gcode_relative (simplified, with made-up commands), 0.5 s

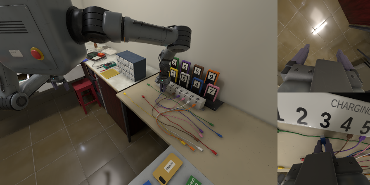R 371 -508 45, 0 -1 -100, -35 -94 1, 15. L 247 304 85, 0 0 -100, 0 -100 0, 94. Base. Camera -455 -503 672, 76 18 -62, 19 -98 -5

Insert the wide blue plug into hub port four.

T1 G91 G1 X-11.9 Y-28.3 Z-0.5 A0.0 B0.0 C-16.2 S0.0
